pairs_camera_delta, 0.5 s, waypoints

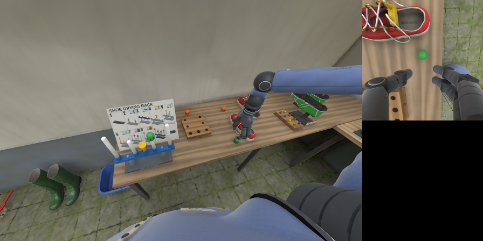R 370 75 793, 0 68 73, 16 72 -67, 48, tips 0 -36 177, 15 34 178, -15 34 178. Base. Head -10 47. Camera 764, -1 -67 -74

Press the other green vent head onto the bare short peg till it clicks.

position x=+33 y=+22 z=+36 rotation rx=+0.3 ry=-0.4 rz=-0.7 grip=+1 thumb thumb_x=+0 thumb_y=+0 thumb_z=+0 index index_x=+0 index_y=+0 index_z=+1 middle middle_x=+0 middle_y=+0 middle_z=+0
